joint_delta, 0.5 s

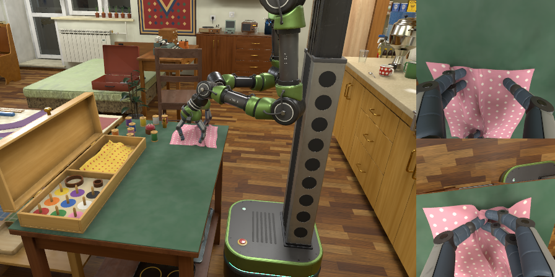R joints -27 -16 112 -21 -61 -146, 395 -95 775, -1 1 -100, -100 4 1, 0, tips 0 -10 141, 12 8 142, -12 -2 145. L joints -25 -15 113 -17 -62 -154, 409 99 791, 0 0 -100, 100 -3 0, 64, tips 0 40 146, 12 -42 147, -12 -41 147. Torso joints 632. Base. Camera 174 1343 1371, 12 -90 -42, -99 -13 1

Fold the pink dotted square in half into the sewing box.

R500500499500501500500t500521488i500493497m500479487 L499498502499500501498t500500499i500503499m500502500 B500500500
